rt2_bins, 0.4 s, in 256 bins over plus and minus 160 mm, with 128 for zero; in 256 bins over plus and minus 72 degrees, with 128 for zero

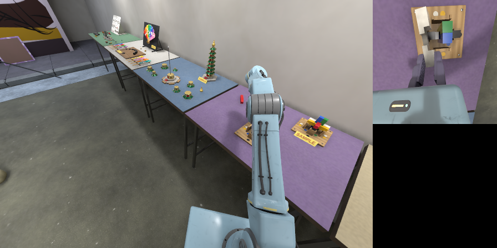R 665 -78 137, -38 -32 -87, -83 53 17, 18. Camera 20 201 617, 69 14 -71, 20 -98 0

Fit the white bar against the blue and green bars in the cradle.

0 125 123 108 117 142 119 255
